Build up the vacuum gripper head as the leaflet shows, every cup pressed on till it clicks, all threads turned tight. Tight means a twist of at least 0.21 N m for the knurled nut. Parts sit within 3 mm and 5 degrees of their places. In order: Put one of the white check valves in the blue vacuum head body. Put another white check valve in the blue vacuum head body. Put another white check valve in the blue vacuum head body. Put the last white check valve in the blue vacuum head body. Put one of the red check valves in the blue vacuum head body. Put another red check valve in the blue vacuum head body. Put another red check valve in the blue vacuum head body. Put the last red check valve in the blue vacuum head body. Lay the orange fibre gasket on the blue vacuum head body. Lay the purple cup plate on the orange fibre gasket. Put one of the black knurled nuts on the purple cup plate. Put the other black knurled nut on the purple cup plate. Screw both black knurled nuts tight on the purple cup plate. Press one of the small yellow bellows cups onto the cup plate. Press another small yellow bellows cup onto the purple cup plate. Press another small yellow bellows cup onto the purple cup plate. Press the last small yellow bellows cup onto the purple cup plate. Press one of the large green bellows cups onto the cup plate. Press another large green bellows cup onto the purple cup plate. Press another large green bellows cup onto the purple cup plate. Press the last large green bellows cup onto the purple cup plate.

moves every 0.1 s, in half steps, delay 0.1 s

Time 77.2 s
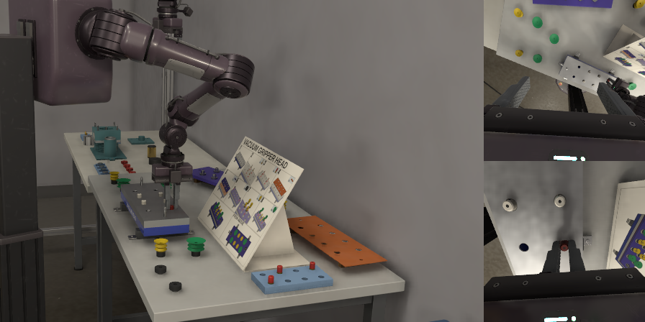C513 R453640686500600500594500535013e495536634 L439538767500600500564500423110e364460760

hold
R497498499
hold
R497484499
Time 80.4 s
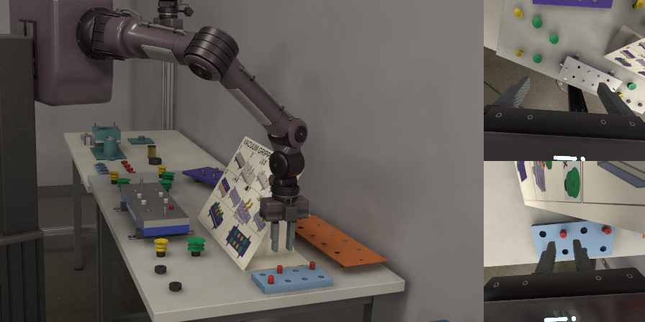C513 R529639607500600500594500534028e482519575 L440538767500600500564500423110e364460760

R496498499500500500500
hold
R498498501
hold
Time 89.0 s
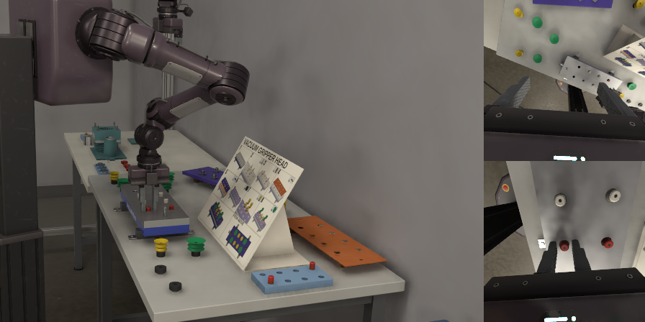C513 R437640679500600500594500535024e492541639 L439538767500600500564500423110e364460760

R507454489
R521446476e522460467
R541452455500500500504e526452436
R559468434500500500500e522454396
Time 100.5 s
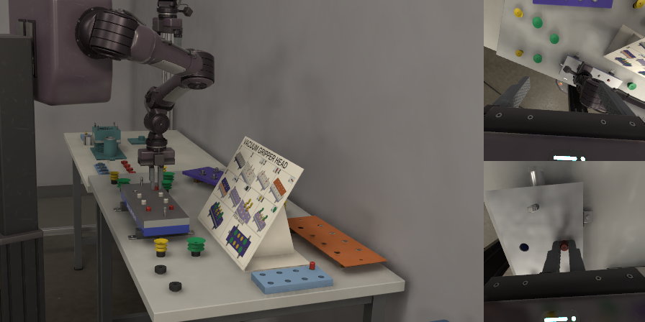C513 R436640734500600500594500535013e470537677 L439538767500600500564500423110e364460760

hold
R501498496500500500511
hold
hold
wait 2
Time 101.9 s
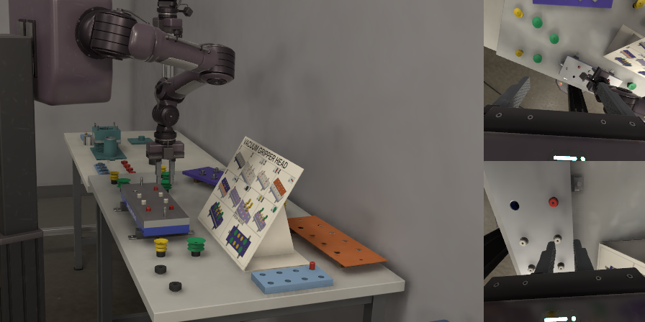C513 R446631717500600500594500535029e483532664 L439538767500600500564500423110e364460760

R553488405500502500500e547478411
R554488406e540478405
R556488406e534476399
R555490404498500501500
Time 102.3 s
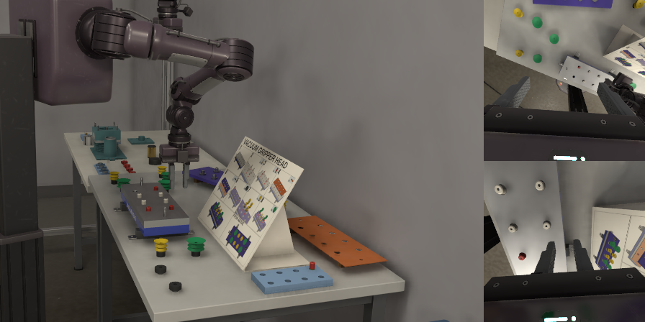C513 R459628696500600501594500534029e495527644 L439538767500600500564500423110e363459760

R553490405
R555490404
R556492406
R556492406e487476392
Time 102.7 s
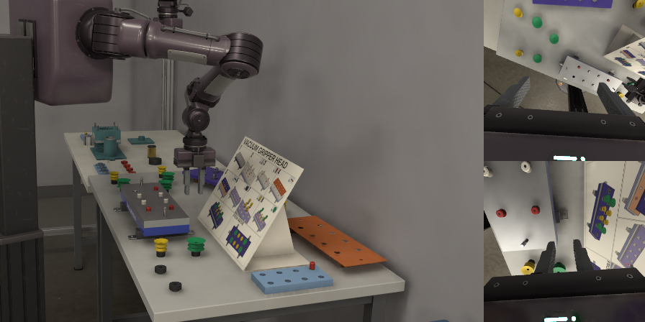C513 R472626675500600500594500534029e499522619 L440538767500600500564500423110e364460760

R554490406
R554490406
R554492406
R556492408
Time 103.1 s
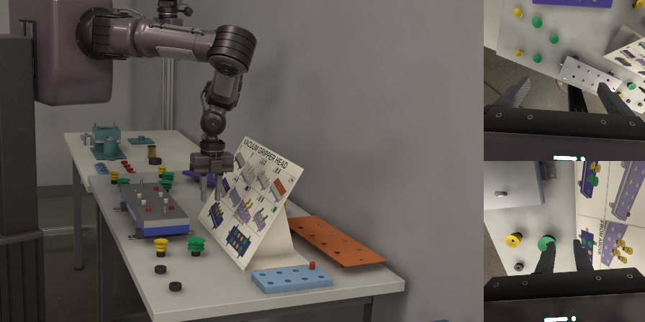C513 R485624654500600500594500534029e493518593 L440538767500600500564500423110e364460759

R557492410
R557492410500502500500
R558492411
R559494411
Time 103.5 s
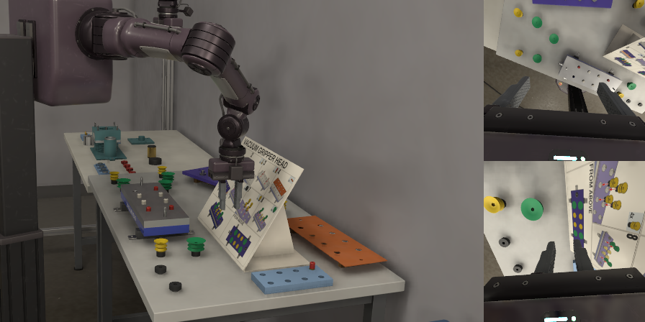C513 R498622634499600500594501533029e481517573 L440538767500600500564500423110e364460760

R562494412
R563496414
R566498417
R569500420
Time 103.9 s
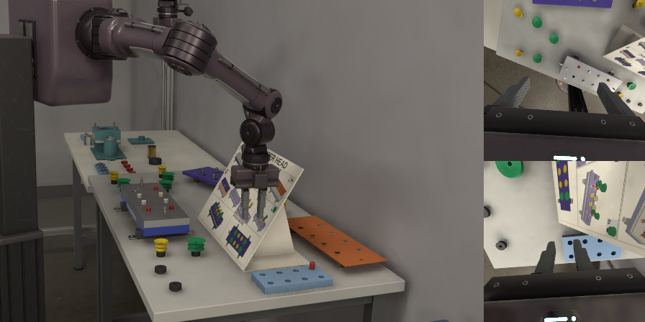C513 R513622614499600500594501533029e472516564 L440538767500600500564500423110e364460760

R574504429
R580510439
R580518467
R572526504e560502559
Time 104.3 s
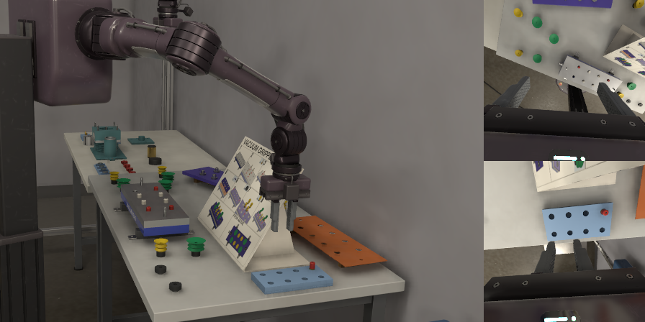C513 R530624599499600500594501533029e474516566 L440538767500600500564500423110e364460760

R565536538e569504581
R562542561499498496500
R551546565
R539546554
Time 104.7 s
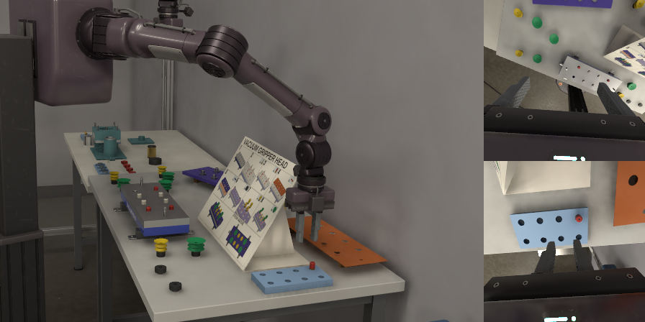C513 R545633609499600500594500534029e488518583 L440538767500600500564500423110e364460760

R523532534
R507510513
R498498501
hold
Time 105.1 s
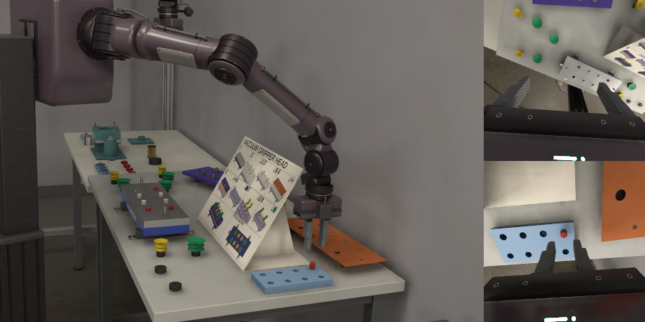C513 R550639615500600500594500534029e493523594 L440538767500600500564500423110e363460760

R496498499500500500500
R496498501
R497504503
R497530503500498500500
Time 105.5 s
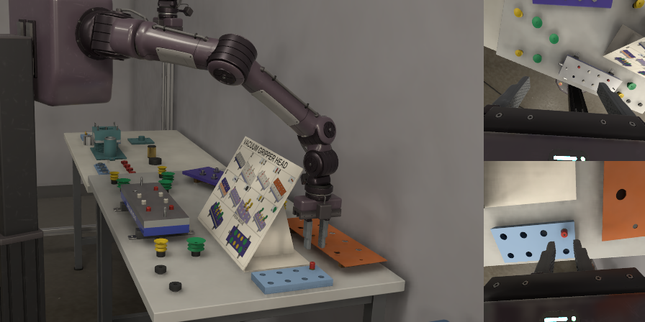C513 R550639615500600500594500534029e493523595 L440538767500600500564500423110e363460760

R494552502
R494552502
R494540502
R496520501
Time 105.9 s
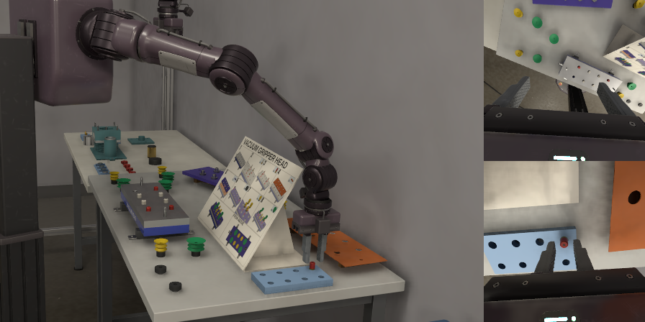C513 R550650615499600500594501535029e494529600 L440538767500600500564500423110e363460760

R496502499
hold
R496496499500500500480
hold
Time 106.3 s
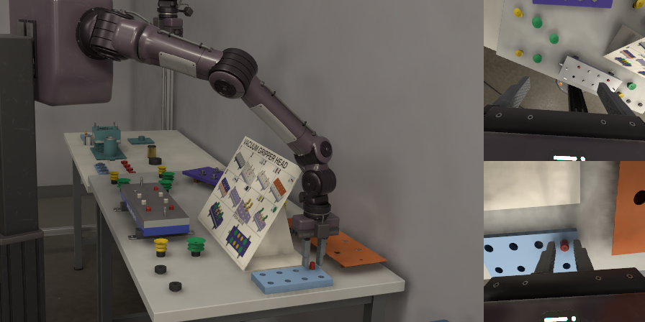C513 R550651615500600500594500535029e494531601 L440538767500600500564500423110e363460760

hold
hold
hold
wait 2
R497498499499500498490
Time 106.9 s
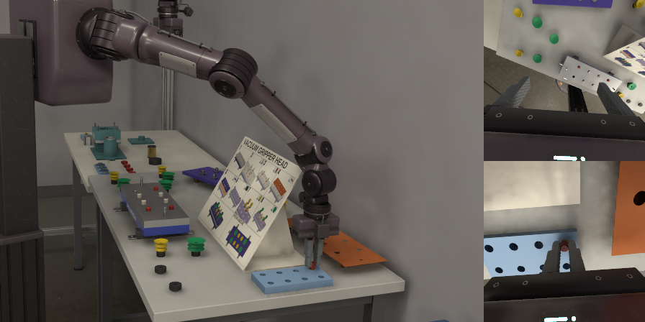C513 R550651615499600500594501535013e494531601 L440538767500600500564500423110e364460760

hold
R496498501
hold
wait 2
R498484501
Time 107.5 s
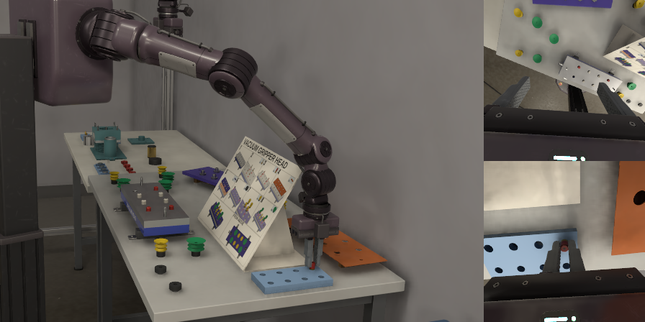C513 R550651615500600500594500535012e494531601 L440538767500600500564500423110e364460760

R498468501
R497456499
R492452496
R479452478
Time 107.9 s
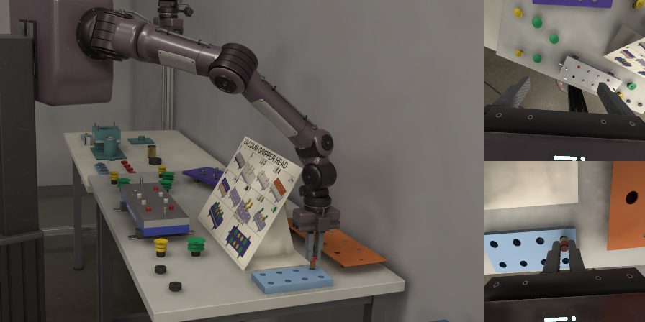C513 R550646615500600500594500535012e494527598 L440538767500600500564500423110e364460760

R464454458
R445460437
R436466427
R432472440501498502500
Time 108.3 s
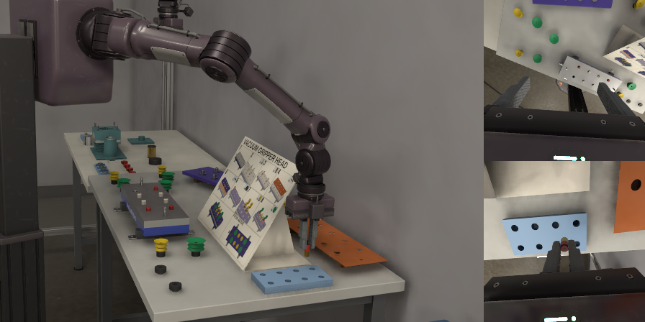C513 R543636607500600500594500535012e488520583 L440538767500600500564500423110e363460760

R427476462
R417480500
R408482535
R410484558
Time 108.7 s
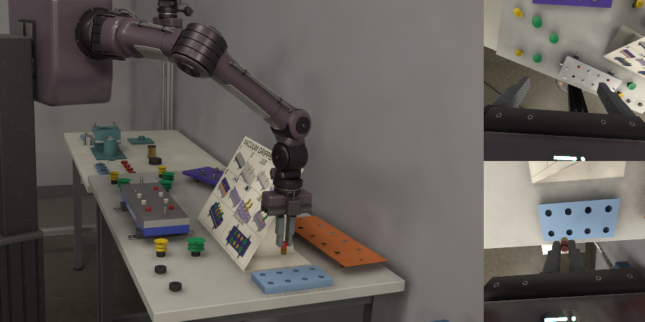C513 R527631598500600500593500536012e475517567 L440538766500600500564500423110e364460760

R415486566
R419490571
R423492576
R424492578
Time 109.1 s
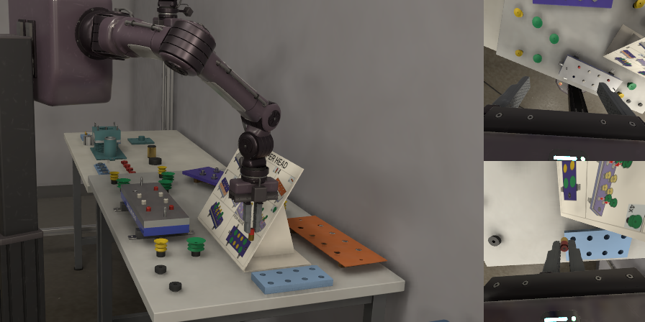C513 R508628612500600500593500536012e471516564 L440538767500600500564500423110e364460760

R425492582
R428494583
R430494584e553506553
R430492584
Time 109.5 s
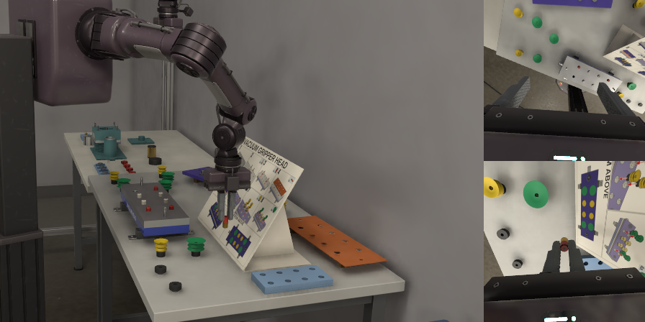C513 R492627630500600500593500536012e478518570 L440538767500600500564500423110e364460760

R435492585
R433496586
R433496586
R433494586e546516615
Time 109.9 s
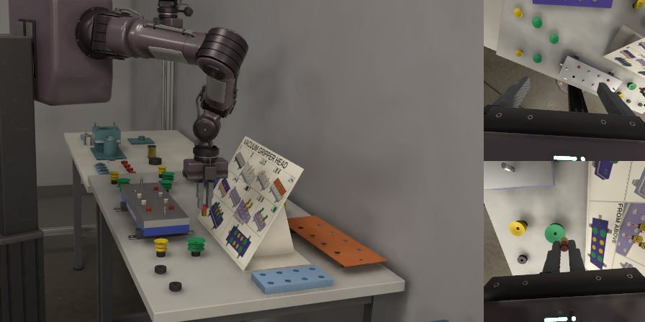C513 R478626649500600500593500536012e490520586 L440538767500600500564500423110e364460760

R434494587e538514624
R434496587
R434496587e514514629
R435496587e502512629
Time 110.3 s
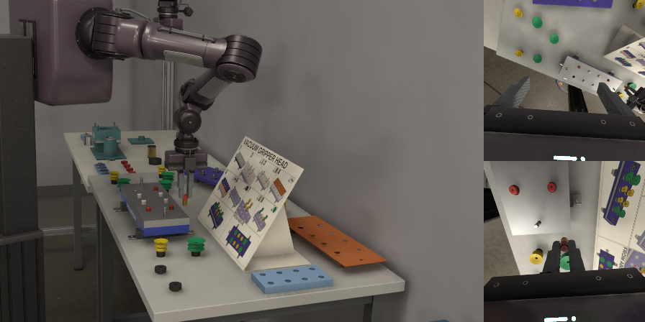C513 R463625669500600500593500536012e498524612 L440538767500600500564500423110e364460760

R435498587e489516623
R435500585e478520616
R435500587e469520609
R435500585e461514605
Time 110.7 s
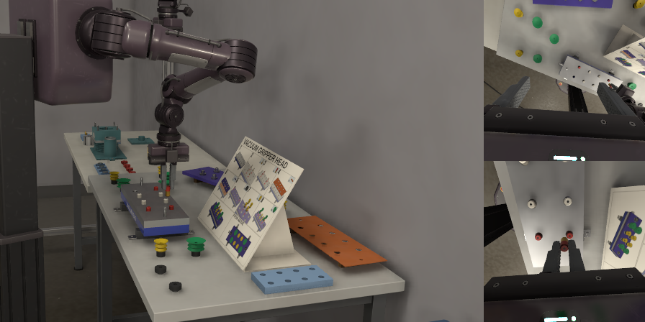C513 R449625688500600500593501536012e496527640 L439538767500600500564500423110e364460760

R435502585502502499500e452504604
R437504584
R437506584
R437512584
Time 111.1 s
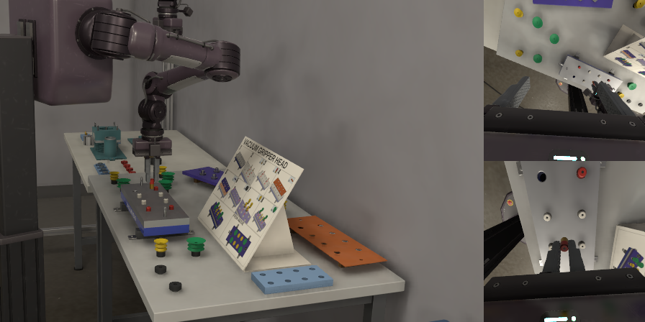C513 R434626708500600500594500535012e485530663 L439538767500600500564500423110e364459760

R441518578
R454526561
R470530541e453514536
R485520518
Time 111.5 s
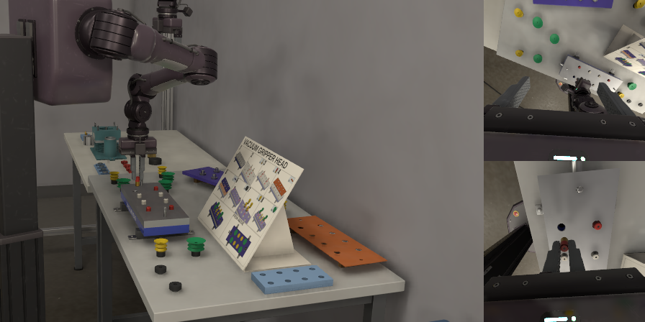C513 R421631725500600499594500535012e470535678 L439538768500600500564500423110e364460760

hold
hold
hold
hold
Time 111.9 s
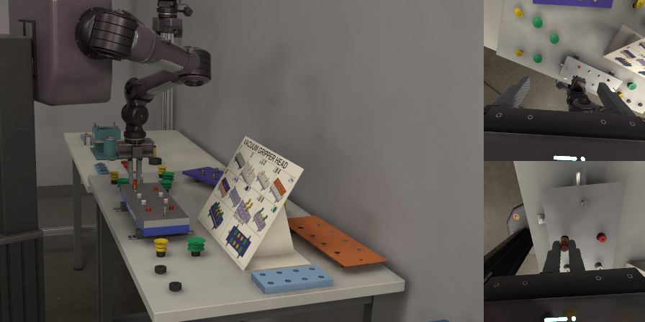C513 R420633728500600500594500535012e467536680 L439538767500600500564500423110e364460759

hold
R499500498
R501502496
R501504496
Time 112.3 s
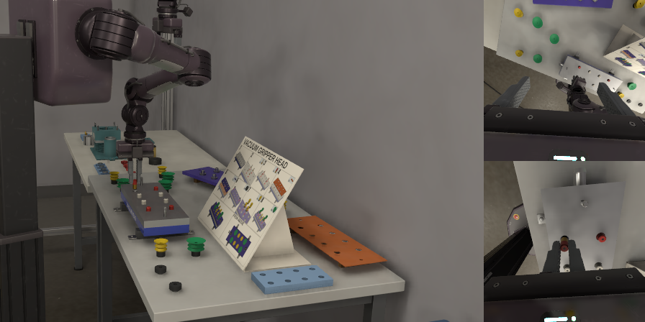C513 R420633728500600500594500535012e467536680 L439538767500600500564500423110e364460759

R501508496
R501510496
R499510498
R499508498
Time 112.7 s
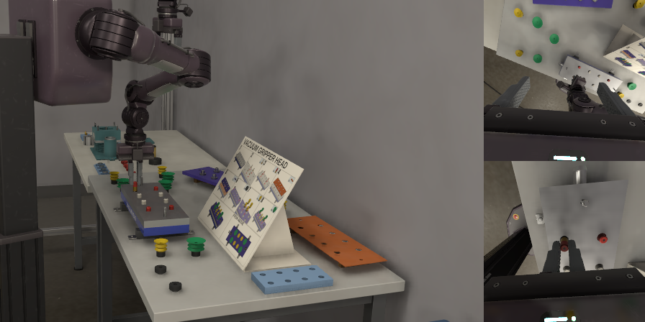C513 R420635728500600500594500535012e467537680 L439538767500600500564500423110e364460759

R499508498
R501510497
R501510496500500500500
R501510496
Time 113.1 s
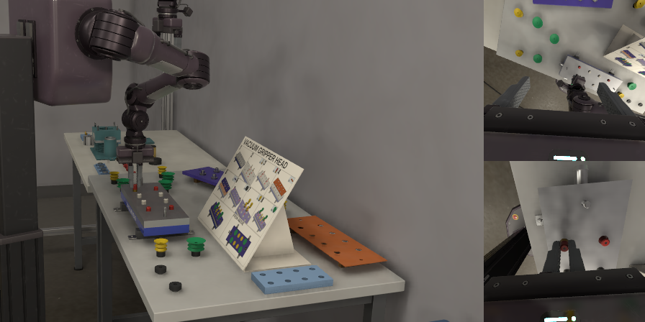C513 R420638728500600500594500535012e466538680 L439538767500600500564500423110e364460759

R499510498
R499510498
R499506496
R499498498
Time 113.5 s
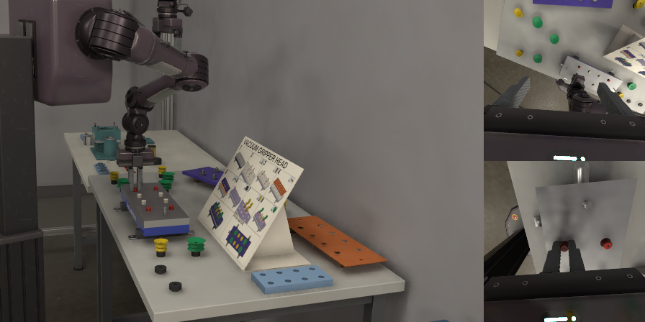C513 R420640728500600500594500535012e465539680 L439538767500600500564500423110e364460759

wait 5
R501498496500500500512
hold
hold
hold
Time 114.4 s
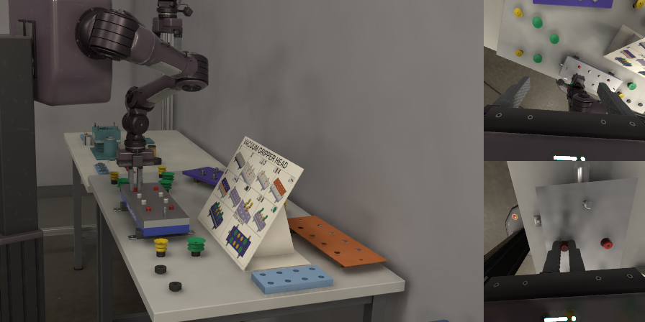C513 R420640728500600499594500535012e465539680 L439538767500600500564500423110e364460759

hold
hold
R499498498 L501500496500500500470
R499484498 L508518493500506500500
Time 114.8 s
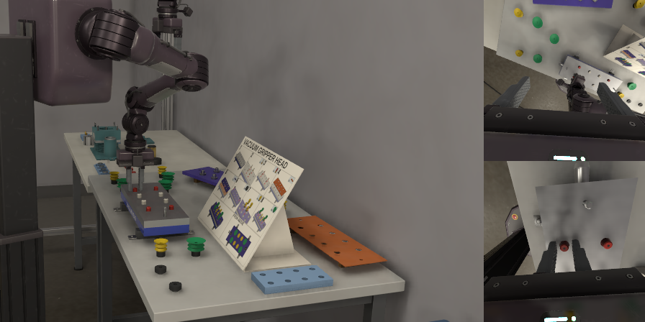C513 R420640728500600500594500535024e465539680 L439538767500600500564500423110e364460759

R501466496 L517542489500516500500
R512460481 L527562486500524500500
R526462461500500500540 L534574483502526499500
R543472442500500500540 L538580480502528499500
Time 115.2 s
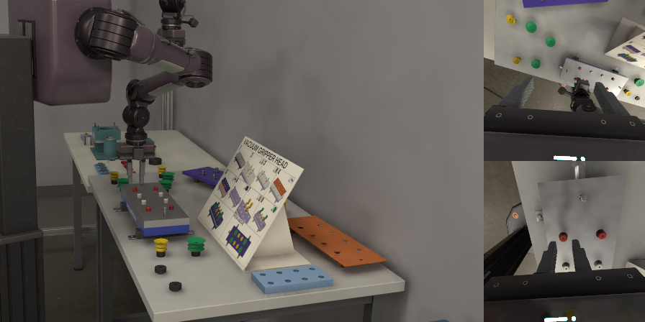C513 R422633726500600500594500535024e469536678 L444549766499600500553500415092e368463761

R557478427500500500540 L536580481499530498500e549544519
R569472431500498500540 L530570483499526498500e544552522
R577464443500494500537 L525558487501520497500e538548518
R580454456500494500500 L514534493501512497500
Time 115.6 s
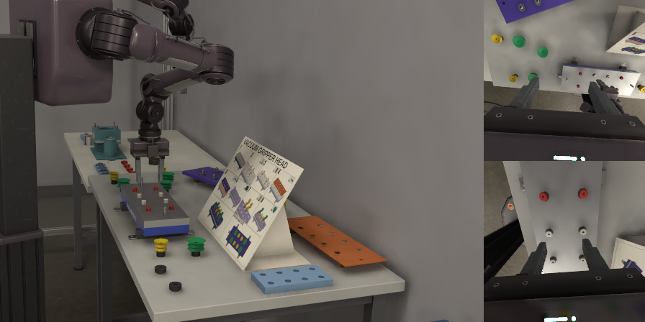C513 R436627712500600500593500536064e482532666 L452566762500600500534500406080e378472765

R581448465498494501500e544448438 L502512495
R580444469497492499500e537426444
R581442471499492498500e529428445 L495498498500500500500
R582440475500492500500e524444436
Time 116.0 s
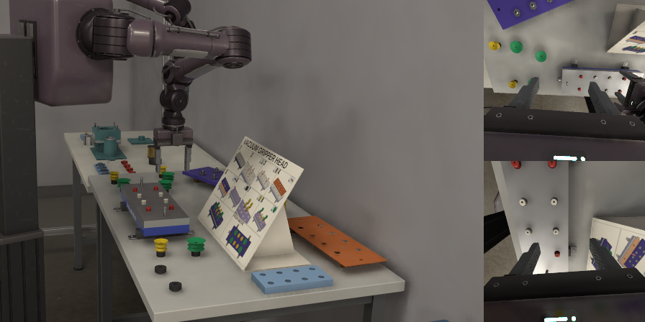C513 R454615704500600500591500542080e493520651 L453569762500600500531500405080e380475767

R584440479498492501500e517454441
R584440480498492501500e510444450
R582440481500490500500e503440454
R581438484500490500500e498442458 L497498499
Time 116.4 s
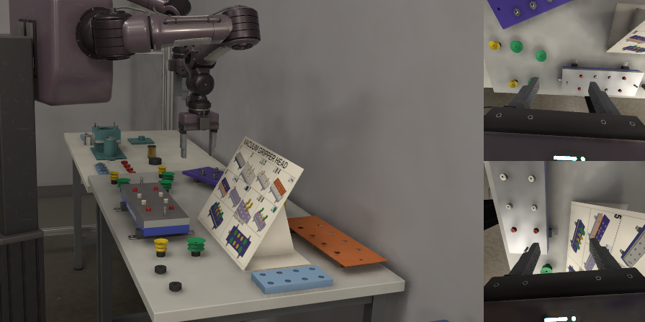C513 R473602700500600500588501548080e497507638 L453569762500600500531500405080e380475767

R579438482499492498500e494444464
R581436482499492498500e493454469
R581438482500492500500e494470472
R573446484500492500500e495478480
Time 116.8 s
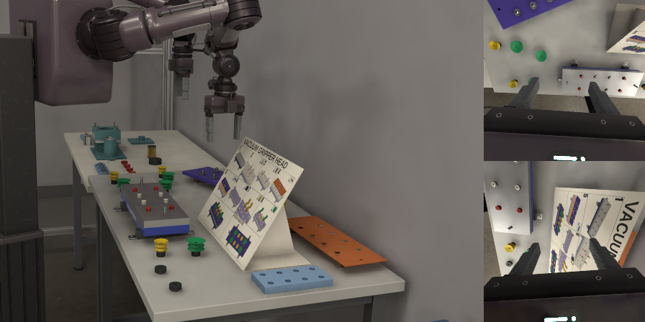C513 R492588696500600500584500554080e496495628 L453569762500600500531500405080e380475767

R561454487499494498500e494482489
R537470491e496488499
R511488496
hold
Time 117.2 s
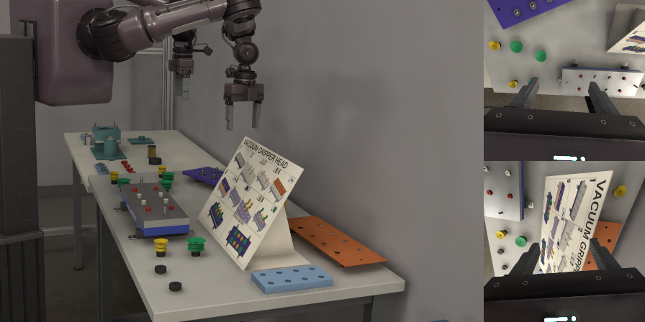C513 R503580694500600500582500557080e495490623 L453569762500600500531500405080e380475767

R496500499500500500500
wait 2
R497498499
hold
L495498498
hold
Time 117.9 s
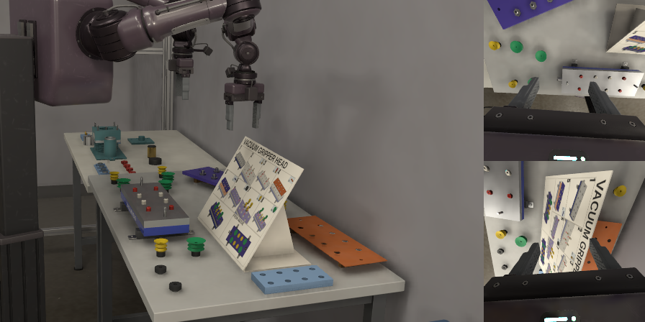C513 R503580694500600500582500557080e495490623 L453569762500600500531500405080e380475767

hold
hold
B501499498
B507496490
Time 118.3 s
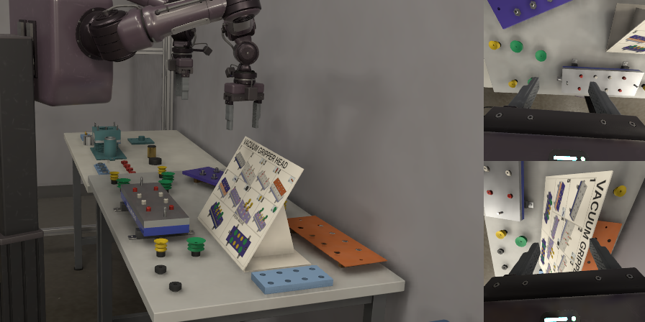C513 R503580694500600500582500557080e495490623 L453569762500600500531500405080e380475767

B516490479
B524484467
B531479457
B536476451
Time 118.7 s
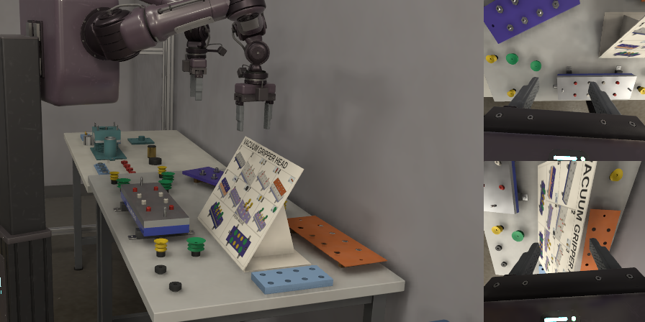C513 R514579686500600500587500550080e500490617 L469569757501600500523499403080e395475767

B538474448
B538474447
B535475450
B530479457
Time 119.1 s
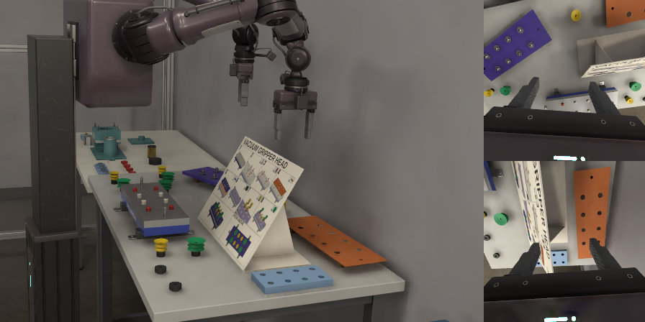C513 R540581663499600500594501535080e513490598 L507569741500600500507500400080e432475763

B524483466
B517489476
B508495488
hold
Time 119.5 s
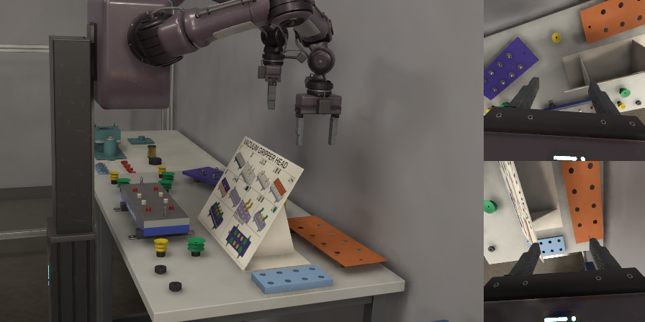C513 R551580647500600500596500526080e519490584 L526569728500600500497500400080e457475758

hold
hold
hold
hold
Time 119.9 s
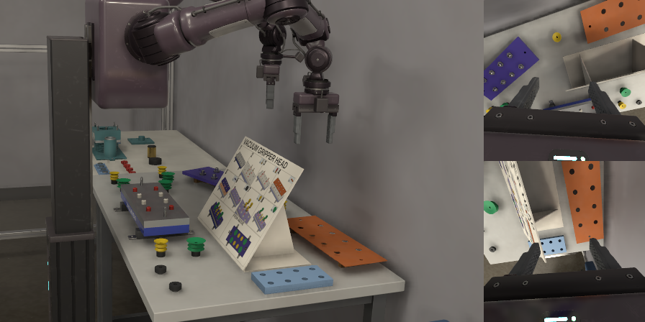C513 R549579649500600500596500527080e519490584 L524568729501600500498500400080e458475758

hold
hold
hold
hold
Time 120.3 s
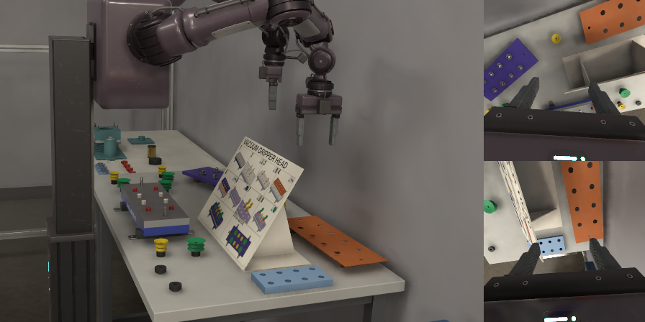C513 R551580648500600500596500526080e520490584 L526569729500600500498500400080e458475757

R515518484500498500500 L501520496500510500500
R542542464500496500500 L511546490500522500500
R560560449500494500500 L521564486500530500500e539542490
R567564444500492500500 L526570482500534500500e541548490
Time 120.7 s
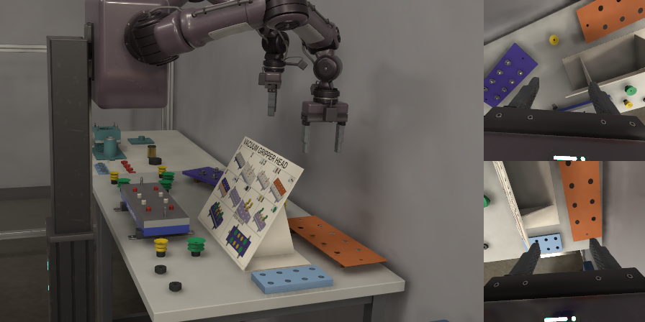C513 R557586643500600500596500529080e520493583 L527575728500600500486500401080e461477756

R567564444500492500500 L521572482500536500500e541548483
R563564445501494497500 L518570485499536498500e539552484
R556568448501494497500e514552514 L516570486499534498500e538550480
R553572451499494498500e516564520 L515570484501534497500e538556476
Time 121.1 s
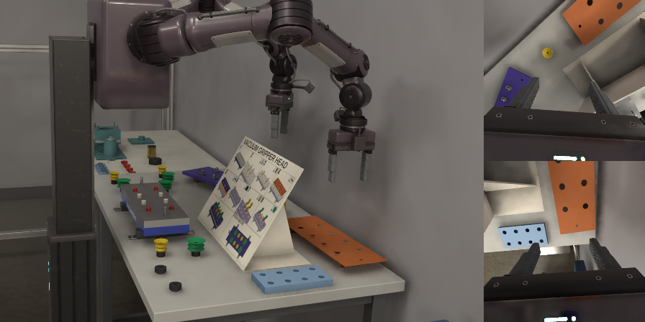C513 R573602631499600500594501534080e522500584 L533592724500600500460499408080e469488754

R550580457499494498500e515568531 L518570485501534497500e536562476
R544588463 L520572484500534500500
R534596471499496498500 L520572484500536500500e531560468
R525598480 L520572484499536498500e526562467
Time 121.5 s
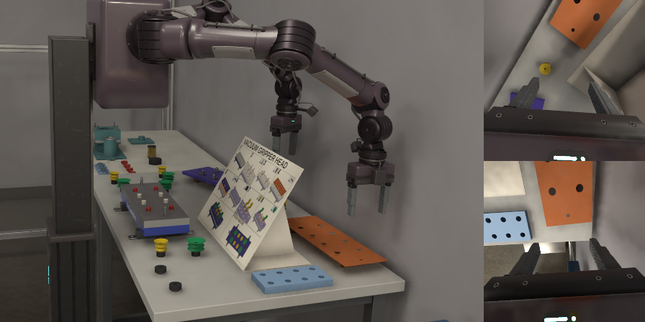C513 R584621621499600500593501537080e525513588 L538608720500600500437500423080e477499749

R512588492 L519572487499534498500e524566462
R501572497e497572550 L518570485499534498500e523574462
R498538501 L518572485499534498500e520576455
R494512500 L518576485500534500500e515578441
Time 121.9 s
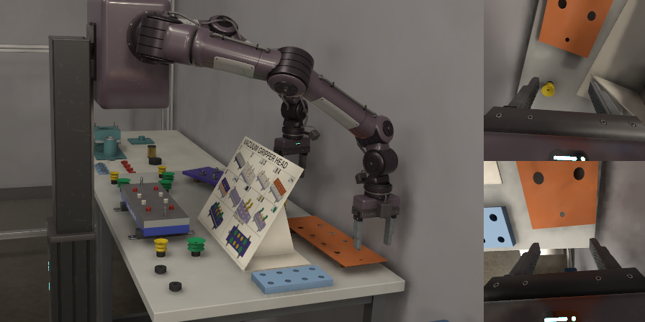C513 R587640619500600499592501538080e525528598 L543625716500600499418500443080e482514742

L514568486500530500500e509576442
L511556490499524498500e505566447
R494496502500498500500 L503532497501512497500e501540466
hold
